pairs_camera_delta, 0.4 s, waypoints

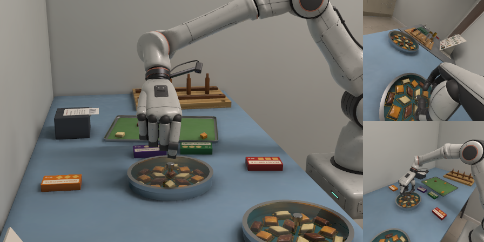R -30 88 1234, 1 96 29, 11 28 -95, 12, tips 24 42 155, 25 88 158, 9 62 97, -14 58 87, -31 57 78. Base. Camera 526, 0 -96 -30

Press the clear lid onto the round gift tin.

position x=+15 y=-72 z=-17 rotation rx=+0.7 ry=+0.4 rz=+0.4 grip=+15 thumb thumb_x=-1 thumb_y=-9 thumb_z=-1 index index_x=-2 index_y=+12 index_z=-1 middle middle_x=+0 middle_y=+0 middle_z=+7 ring ring_x=+0 ring_y=+0 ring_z=+5 little little_x=+0 little_y=+0 little_z=+4 | base forward=+0 left=+0 turn_left=+0.0
